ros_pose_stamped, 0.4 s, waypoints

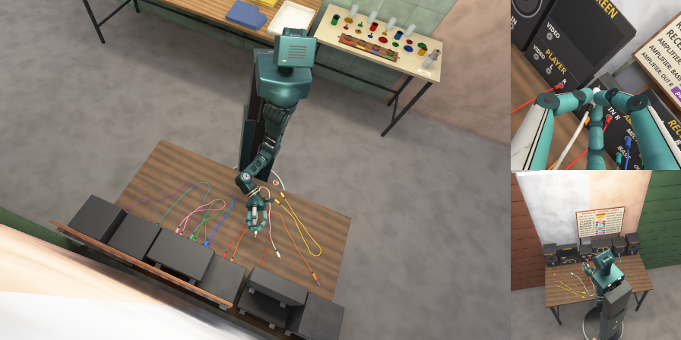R 486 -82 191, 100 -7 -6, -6 -97 24, 4, tips 0 -12 151, 5 3 148, -11 7 152. Base. Camera 807 -231 1374, -46 12 -88, 6 99 11
pose: {position: {x: 0.4857, y: -0.0817, z: 0.1914}, orientation: {x: 0.725, y: 0.062, z: 0.677, w: 0.109}}
gripper: {position: 0.0042}
thumb: {thumb_x: 0.0000, thumb_y: -0.0124, thumb_z: 0.1513}
index: {index_x: 0.0048, index_y: 0.0028, index_z: 0.1484}
middle: {middle_x: -0.0114, middle_y: 0.0066, middle_z: 0.1519}
base: {forward: 0.0000, left: 0.0000, turn_left: 0.000}

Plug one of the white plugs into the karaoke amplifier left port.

pose: {position: {x: 0.5386, y: -0.1170, z: 0.1369}, orientation: {x: 0.812, y: 0.038, z: 0.542, w: 0.214}}
gripper: {position: 0.0120}
thumb: {thumb_x: 0.0010, thumb_y: 0.0074, thumb_z: 0.1394}
index: {index_x: -0.0157, index_y: -0.0099, index_z: 0.1306}
middle: {middle_x: 0.0154, middle_y: -0.0063, middle_z: 0.1330}
